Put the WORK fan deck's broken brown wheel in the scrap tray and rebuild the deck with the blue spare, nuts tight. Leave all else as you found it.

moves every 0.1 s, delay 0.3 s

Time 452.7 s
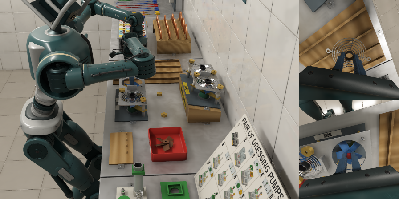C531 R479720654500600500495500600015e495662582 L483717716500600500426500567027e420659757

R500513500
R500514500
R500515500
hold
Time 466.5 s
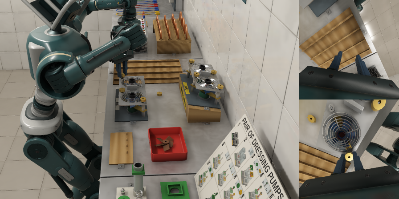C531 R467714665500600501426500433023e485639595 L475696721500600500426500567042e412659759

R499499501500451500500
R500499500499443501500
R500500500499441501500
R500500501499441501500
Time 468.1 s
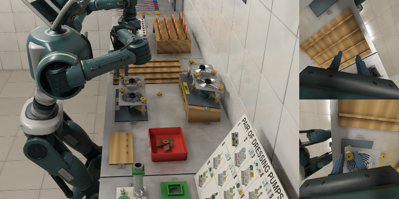C531 R467714665500600500583500556032e490655594 L475696721500600500426500567042e412659759

R500500501499441501500
R500499500499441501500
R500499500499440501500
R500500500500441501500
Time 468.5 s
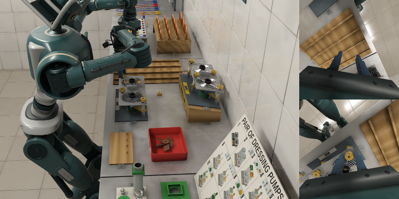C531 R467714665500600500508500600032e491658594 L475696721500600500426500567042e412659759

R499500500500441501500
R500500500499441500500
R500500501499445500468
R500500501499463500500
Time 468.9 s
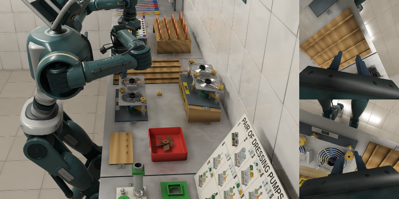C531 R467714665499600500420499560032e491660594 L475696721500600500426500567042e412659759

R500500500500485500500
R500500500500502500500
R500500500500514500500
R500500500500532500500
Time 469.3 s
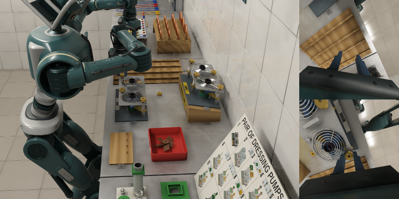C531 R467714665500600500400500509024e491661594 L475696721500600500426500567042e412659759

R500500500501550499500
R500500500501558499500
R499500500501559499500
R499500500501559499500
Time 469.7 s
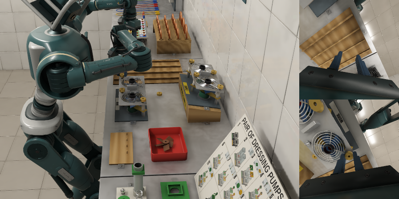C531 R467714665500600500409500542024e491660594 L475696721500600500426500567042e412659759

R499500500501559500500
R499500500501559500500
R499501500501560499500
R500501500501559499500
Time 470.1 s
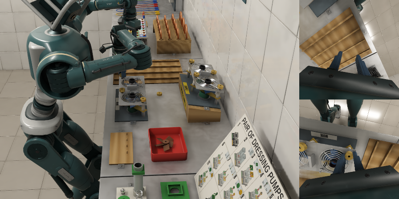C531 R468714665500600500476500597024e491658594 L475696721500600500426500567042e412659759

R500501500501559499500e499492499
R500501500501559499500
R500501500501559499500
R500501500501560499500
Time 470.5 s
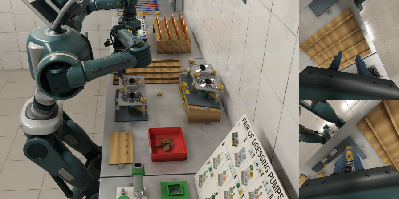C531 R467714665500600500569500572023e490655594 L475696721500600500426500567042e412659759

R500501500501559498500
R500501500501559498500
R500501500501559498500e497488500
R501501500500559499500
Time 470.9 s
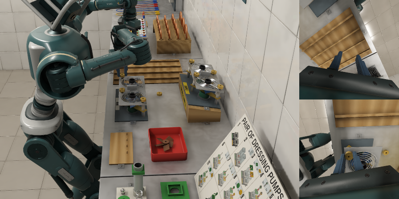C531 R467714665499600500600501491023e490652594 L475696721500600500426500567042e412659759

R501501500500559499500
R501501500500559498500
R501501499500560498500
R501501499501560499500
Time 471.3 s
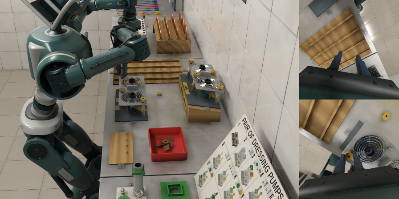C531 R467714665499600500555501417023e489648594 L475696721500600500426500567042e412659759

R501501499501559499500
R501501499500559499500e493484503
R501501499500555499500
R501501499500535499500
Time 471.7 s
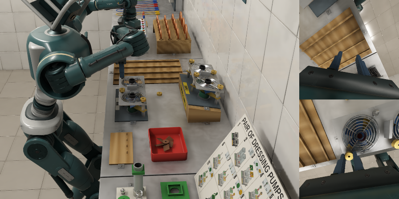C531 R467714665499600500480500402023e487643595 L475696721500600500426500567042e412659759

hold
R501501499500502499500
hold
hold
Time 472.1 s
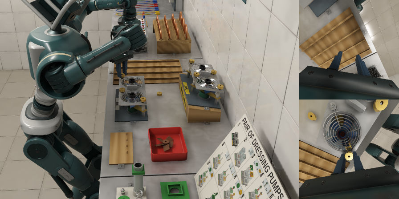C531 R467714665499600500426499433023e485639595 L475696721500600500426500567042e412659759

R501501499499496499510
R501501499499488499509
R501501500500469500500
R500500500500451500500
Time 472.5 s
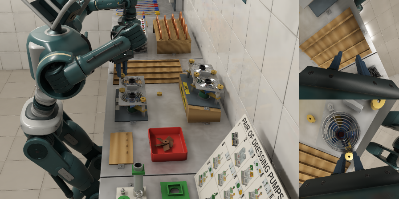C531 R467714665499600500425500434023e485639596 L475696721500600500426500567042e412659759

R500500500500443500500
R500500500499441501500
R500499500499441501500
R500499500499441501500
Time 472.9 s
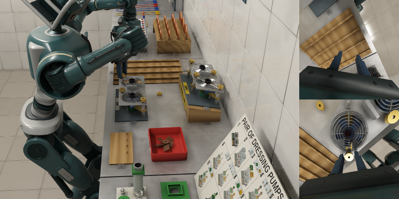C531 R467714665500600500481500402032e487643595 L475696721500600500426500567042e412659759

R499500500499441501500
R500500501500441501500
R500500500500441501500
R500500500499440500500
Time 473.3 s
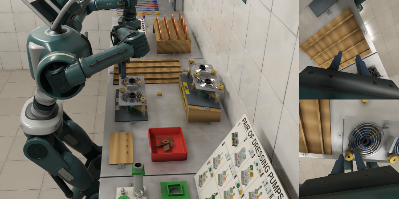C531 R467714665500600500565500424032e489648594 L475696721500600500426500567042e412659759

R500500500499440500500
R500500501499441501500
R500500500499441501500
R499500500499441501500
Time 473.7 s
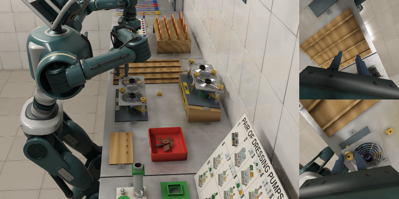C531 R467714665500600500600500493032e490652594 L475696721500600500426500567042e412659759

R500501500499441501500
R500500501499441501500
R500500501500441501500
R500500500500441501500
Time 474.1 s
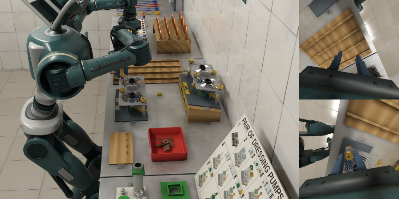C531 R467714665500600500560500580032e490656594 L475696721500600500426500567042e412659759

R500500499499441500500
R499500500499440500500
R499500501499441501500
R500500500499441501500
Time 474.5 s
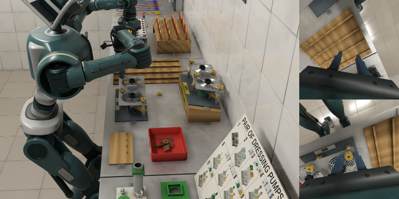C531 R467714665500600500475500597032e491659594 L475696721500600500426500567042e412659759

R500500500499441500500
R500500500499445500468
R500500500499464501500
R500500500500485500500
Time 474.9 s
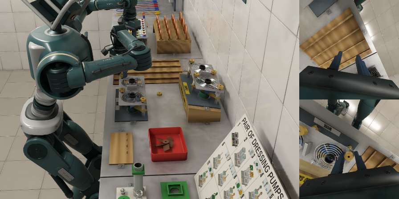C531 R467714665500600500414500551032e491661594 L475696721500600500426500567042e412659759

R500500500500501500500
R500500500500513500500
R500500500500533499500
R500500500501550499500
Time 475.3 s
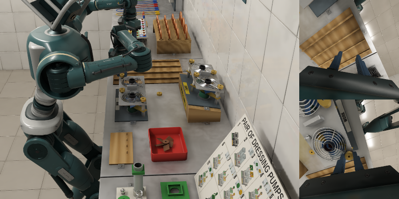C531 R467714665500600500400500509023e491661594 L475696721500600500426500567042e412659759

R500500500501558499500
R500500500501559499500
R500500500501559499500
R500500500501559499500
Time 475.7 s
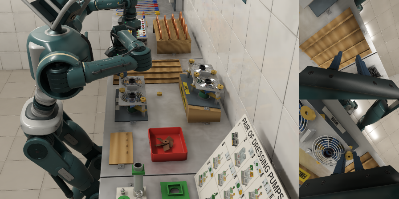C531 R467714665500600500421500561023e491660594 L475696721500600500426500567042e412659759

R500500500501559499500
R500500500501559499500
R500500500501559499500
R500501500501560498500
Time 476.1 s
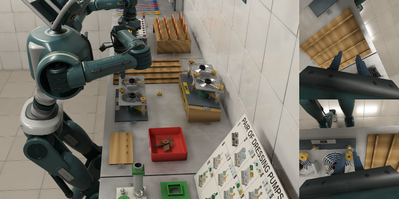C531 R467714665499600500498500600023e491658594 L475696721500600500426500567042e412659759

R500501500501559498500
R500501500501559498500
R500501500501559499500e498489500
R500501500501559498500
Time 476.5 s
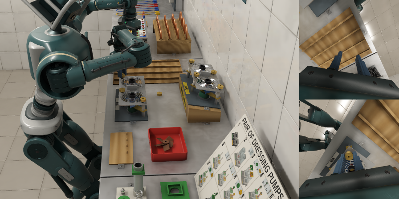C531 R467714665500600499577501564023e490656594 L475696721500600500426500567042e412659759

R500501500501559498500
R500501500501559498500
R501501500501559498500
R501501500501560498500
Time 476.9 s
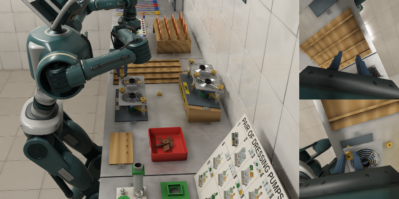C531 R467714665499600500595501469023e490651594 L475696721500600500426500567042e412659759

R501501500500559498500
R501501500500559499500
R501501499500559499500
R501501499500559498500
